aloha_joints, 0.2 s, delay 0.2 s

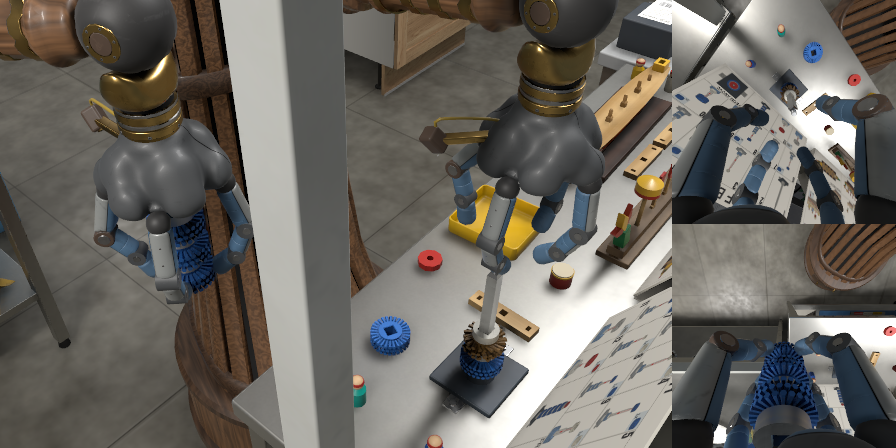R joints 72 53 -100 116 53 -98 -22, 547 -299 282, 0 0 -100, 38 92 0, 50, tips 0 -33 176, 33 0 176, 0 37 177, -37 0 177. L joints -61 46 73 89 -44 -102 7, 681 53 277, 0 0 -100, -92 -39 0, 78, tips 0 72 179, 43 0 179, 0 -25 179, -42 0 179. Torso joints 653. Base. Camera 1134 -376 832, -68 30 -66, 43 90 -3
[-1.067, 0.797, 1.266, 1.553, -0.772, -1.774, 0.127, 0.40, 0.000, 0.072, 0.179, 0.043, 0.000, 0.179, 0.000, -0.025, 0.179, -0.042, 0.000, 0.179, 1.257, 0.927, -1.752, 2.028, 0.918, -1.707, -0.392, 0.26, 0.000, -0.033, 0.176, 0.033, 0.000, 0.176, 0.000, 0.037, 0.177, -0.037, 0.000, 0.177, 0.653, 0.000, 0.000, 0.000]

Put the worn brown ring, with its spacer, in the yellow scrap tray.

[-1.081, 0.765, 1.303, 1.548, -0.704, -1.724, 0.129, 0.40, 0.000, 0.073, 0.179, 0.043, 0.000, 0.179, 0.000, -0.026, 0.179, -0.042, 0.000, 0.179, 1.257, 0.927, -1.751, 2.029, 0.918, -1.708, -0.391, 0.18, 0.000, -0.008, 0.163, -0.003, 0.002, 0.154, -0.003, -0.006, 0.150, 0.006, 0.004, 0.150, 0.653, 0.000, 0.000, 0.000]
